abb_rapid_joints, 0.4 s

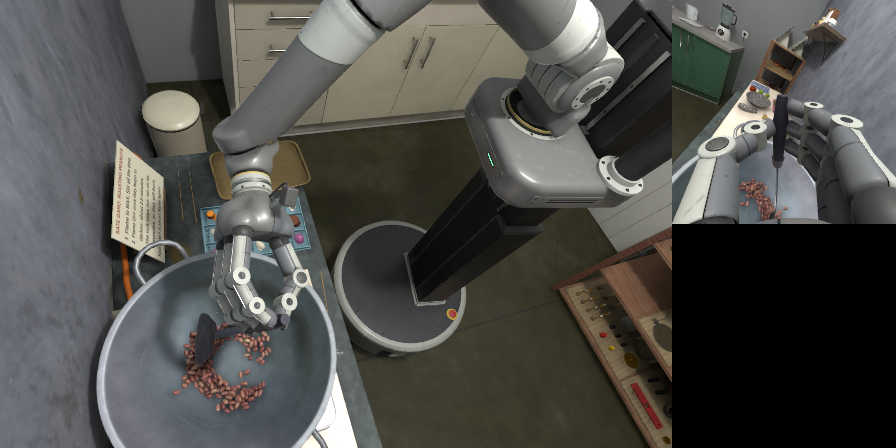R joints -11 53 -2 94 -59 -99 127, 606 368 445, -9 99 -14, 89 14 43, 9, tips 0 -22 175, 30 11 178, 0 11 178, -30 10 177. Torso joints 955. Base. Camera 615 505 950, -21 -47 -86, -98 11 18
MoveAbsJ [-11.0,52.9,-2.0,94.5,-59.2,-98.7,127.3], vmax, fine, tool0;
g_MoveTo 9.4;
Set_thumb [0.0,-22.0,175.3];
Set_index [30.3,11.1,177.9];
Set_middle [0.0,10.7,177.6];
Set_ring [-30.3,10.2,177.2];
Set_torso [954.8];
Set_base [0.0,0.0,0.0];

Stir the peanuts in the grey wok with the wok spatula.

MoveAbsJ [-15.3,50.9,-8.3,92.4,-63.8,-94.5,128.4], vmax, fine, tool0;
g_MoveTo 0.0;
Set_thumb [0.0,5.8,162.7];
Set_index [30.3,-4.3,170.9];
Set_middle [0.0,-6.9,169.0];
Set_ring [-30.3,-3.5,171.3];
